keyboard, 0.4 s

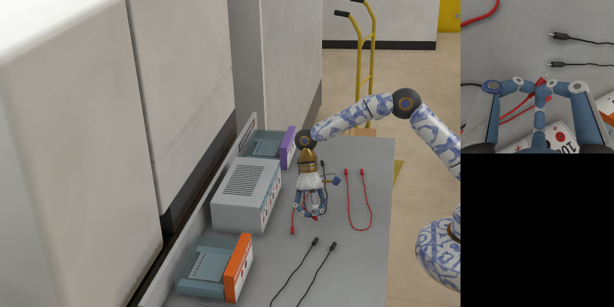R 193 1060 1533, 4 91 -41, -82 -21 -54, 4, tips 0 -13 133, 5 2 127, -7 10 133. Base. Camera 1109, -3 47 88, 100 7 0

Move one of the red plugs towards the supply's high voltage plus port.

> x4 B -18 27 -0.2
